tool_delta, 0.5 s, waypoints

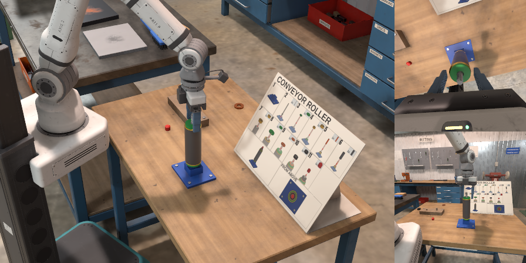R -15 942 1356, -1 100 1, 27 1 -96, 60. Camera 1943, 0 59 81, 100 0 0

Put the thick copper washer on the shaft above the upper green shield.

R500498467500500500500
